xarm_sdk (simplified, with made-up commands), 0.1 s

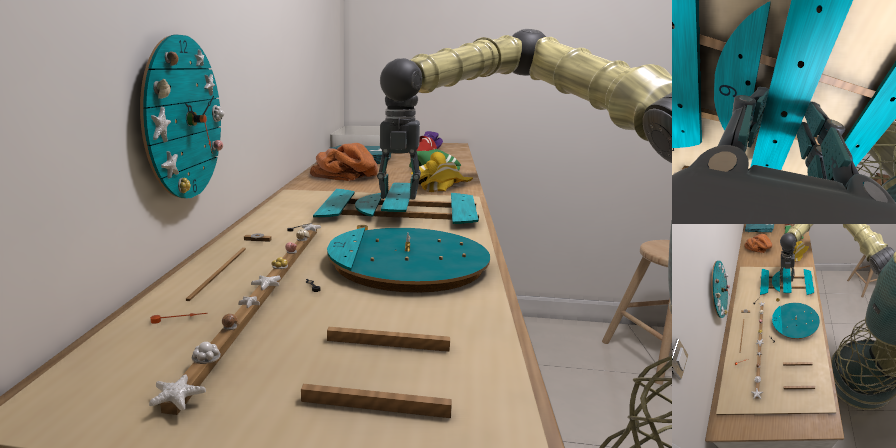R 566 -423 62, -1 1 -100, -97 26 1, 49. Base. Camera 775 708 317, -6 -96 -28, -100 6 -1
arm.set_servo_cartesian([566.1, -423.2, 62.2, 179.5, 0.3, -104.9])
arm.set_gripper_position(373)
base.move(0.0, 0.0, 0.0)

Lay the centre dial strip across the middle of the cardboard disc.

arm.set_servo_cartesian([570.1, -395.3, 95.3, 179.4, 0.0, -104.7])
arm.set_gripper_position(330)
